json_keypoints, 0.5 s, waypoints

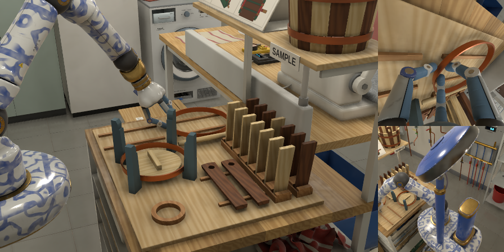R 576 238 925, 47 -13 -87, 84 -23 49, 20, tips 0 -18 147, 15 9 147, -15 9 146. Base. Camera 171 -1031 1565, 31 84 -44, 93 -36 -2
{"arm": {"points": [519.6, 253.5, 1029.3, 559.7, 242.3, 915.0, 593.1, 233.4, 934.5], "thumb": [0.0, -18.0, 146.8], "index": [15.3, 9.1, 146.6], "middle": [-15.4, 8.7, 146.4]}, "base": [0.0, 0.0, 0.000]}

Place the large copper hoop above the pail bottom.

{"arm": {"points": [519.7, 253.8, 1029.3, 565.5, 240.9, 918.3, 587.6, 235.0, 931.3], "thumb": [0.0, -14.6, 146.4], "index": [7.2, 4.3, 146.8], "middle": [-8.3, 5.1, 146.5]}, "base": [0.0, 0.1, 0.000]}
